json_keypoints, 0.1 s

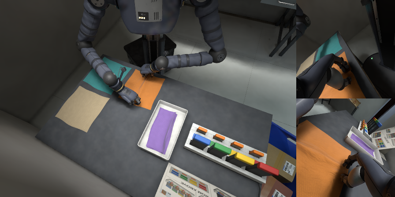R 367 -105 15, 0 0 -100, 40 92 0, 25, tips 16 32 123, 24 72 125, 6 72 124, -10 40 61, -21 40 55. L 169 -26 15, -1 -1 -100, 40 92 -1, 24, tips 15 -28 123, 24 -70 126, 6 -63 124, -10 -41 57, -21 -40 52. Base. Camera 820 72 891, -47 -9 -88, -7 100 -6
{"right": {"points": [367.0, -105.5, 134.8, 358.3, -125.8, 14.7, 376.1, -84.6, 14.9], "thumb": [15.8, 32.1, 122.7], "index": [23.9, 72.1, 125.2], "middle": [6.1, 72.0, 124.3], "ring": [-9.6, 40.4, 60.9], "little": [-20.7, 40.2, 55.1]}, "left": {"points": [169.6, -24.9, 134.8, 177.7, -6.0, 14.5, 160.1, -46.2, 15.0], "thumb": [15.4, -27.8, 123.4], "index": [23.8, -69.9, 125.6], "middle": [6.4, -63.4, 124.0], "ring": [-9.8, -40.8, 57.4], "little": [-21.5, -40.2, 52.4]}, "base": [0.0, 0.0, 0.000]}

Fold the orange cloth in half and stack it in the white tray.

{"right": {"points": [367.1, -106.2, 131.1, 361.0, -120.3, 11.2, 372.4, -93.9, 11.0], "thumb": [15.8, 35.1, 121.7], "index": [22.9, 65.2, 124.2], "middle": [6.1, 70.8, 124.3], "ring": [-9.6, 40.4, 57.9], "little": [-21.1, 40.6, 54.0]}, "left": {"points": [170.9, -23.2, 129.9, 176.1, -11.3, 10.0, 166.0, -34.2, 9.9], "thumb": [15.3, -31.1, 122.3], "index": [22.7, -60.3, 123.6], "middle": [6.4, -61.2, 123.0], "ring": [-9.9, -41.0, 56.8], "little": [-21.5, -41.2, 51.4]}}
